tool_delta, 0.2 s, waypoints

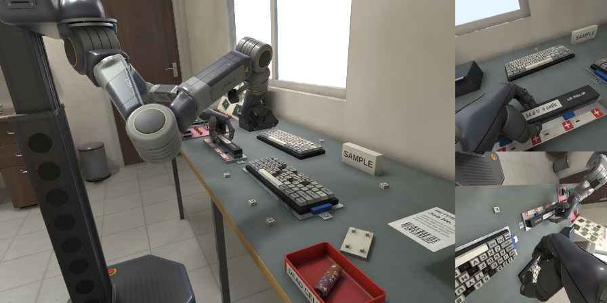R 99 224 796, 55 83 11, -59 29 76, 16, tips 17 25 106, 17 69 108, 7 44 75, -10 40 66, -21 39 59. L -39 325 1045, 16 91 -39, -93 1 -35, 28, tips 16 -24 124, 23 -68 126, 6 -68 125, -11 -43 56, -22 -42 51. Base. Camera 363, -3 34 94, 100 8 0

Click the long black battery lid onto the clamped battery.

R500500501500499499500t500500501i500501500m500500500r500500499l501500500 L506500486499500500505t500503500i500497500m500497500r501500500l500500501 B500500500
